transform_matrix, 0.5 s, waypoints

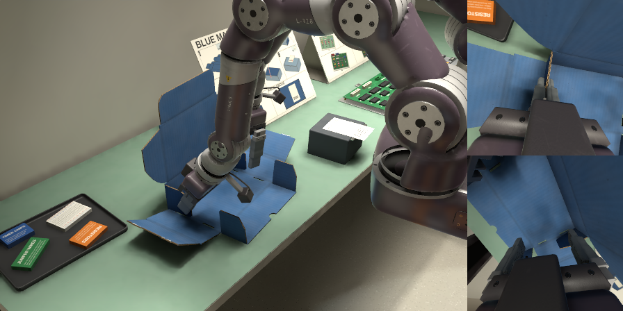R 482 -1 90, 6 7 -100, 95 -32 4, 90. L 511 174 38, 50 -2 -87, -2 -100 1, 6. Base. Camera -30 865 701, 44 -73 -52, -85 -52 0
right matrix: 0.318 0.946 0.062 0.482 0.944 -0.322 0.070 -0.001 0.086 0.037 -0.996 0.090; gripper: 0.090
left matrix: 0.867 -0.023 0.497 0.511 -0.017 -1.000 -0.016 0.174 0.497 0.006 -0.868 0.038; gripper: 0.006
base: 0.000 0.000 0.000

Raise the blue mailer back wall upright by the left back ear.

right matrix: 0.533 0.842 0.088 0.488 0.845 -0.535 0.002 -0.020 0.049 0.073 -0.996 0.075
left matrix: 0.876 -0.027 0.481 0.510 -0.022 -1.000 -0.016 0.174 0.481 0.004 -0.877 0.036; gripper: 0.005
